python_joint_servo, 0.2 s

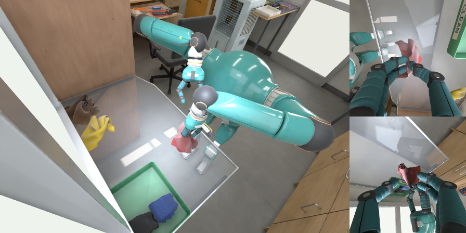R joints 132 71 -60 136 104 -77 -21, 369 -42 1055, 33 36 -87, -56 82 12, 40, tips 0 -29 145, 12 28 147, -12 28 147. L joints 141 56 -91 98 -56 86 60, 461 58 1008, -9 -7 -99, 98 -16 -8, 0, tips 0 8 146, 12 -8 146, -12 -7 147. Torso joints 378. Base. Camera 814 228 1574, -50 -38 -78, -71 69 12
right.servo_j([2.305, 1.234, -1.041, 2.374, 1.810, -1.353, -0.374])
right.gripper.move(0.040)
right.move_thumb(0.000, -0.029, 0.145)
right.move_index(0.012, 0.028, 0.147)
right.move_middle(-0.012, 0.028, 0.147)
left.servo_j([2.470, 0.983, -1.588, 1.703, -0.978, 1.504, 1.043])
left.gripper.move(0.000)
left.move_thumb(0.000, 0.008, 0.146)
left.move_index(0.012, -0.008, 0.146)
left.move_middle(-0.012, -0.007, 0.147)
torso.move(0.378)
base.move(0.000, 0.000, 0.000)

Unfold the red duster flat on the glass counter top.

right.servo_j([2.343, 1.146, -1.071, 2.342, 1.744, -1.399, -0.398])
right.move_middle(-0.012, 0.029, 0.147)
left.servo_j([2.501, 1.036, -1.571, 1.732, -0.974, 1.516, 1.073])
left.move_thumb(0.000, -0.017, 0.131)
left.move_index(0.012, 0.009, 0.138)
left.move_middle(-0.012, 0.012, 0.137)
